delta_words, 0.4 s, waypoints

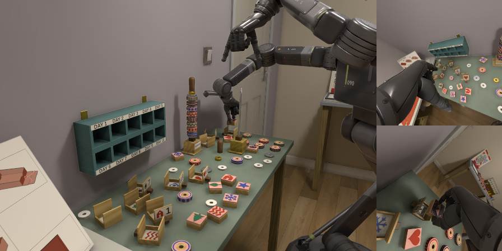R 233 403 1425, 17 98 -9, 46 0 89, 24, tips 15 20 124, 14 74 125, 7 45 63, -10 43 56, -22 42 51. L 172 50 916, 0 100 0, 99 0 16, 72, tips 15 12 123, 15 -105 124, 6 -43 74, -10 -40 66, -21 -39 59. Base. Camera 499, 0 29 96, 100 1 0

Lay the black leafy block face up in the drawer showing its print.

R left 3 down 10 away 6 cw 1 close 15t501514497i502485497m500500500r500500500l501499501 L right 0 close 1t500500500i500500500m500500500r500500500l500500500 B500500500
